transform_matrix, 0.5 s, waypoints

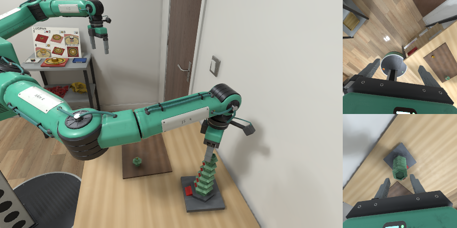R 405 -858 242, 0 0 -100, -97 -25 0, 57. L 578 -29 367, 0 0 -100, 0 -100 0, 110. Base. Camera -62 -1004 706, 68 47 -57, 61 -79 7
right matrix: 0.253 -0.967 0.002 0.405 -0.967 -0.253 0.001 -0.858 0.000 -0.002 -1.000 0.242; gripper: 0.057
left matrix: 1.000 0.001 -0.003 0.578 0.001 -1.000 0.002 -0.029 -0.003 -0.002 -1.000 0.367; gripper: 0.110
base: 0.000 0.000 0.000

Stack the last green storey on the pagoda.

right matrix: 0.244 -0.970 -0.009 0.376 -0.970 -0.244 0.002 -0.755 -0.004 0.008 -1.000 0.242; gripper: 0.052
left matrix: 1.000 0.001 -0.001 0.578 0.001 -1.000 0.001 -0.028 -0.001 -0.001 -1.000 0.367
base: 0.000 0.000 0.001
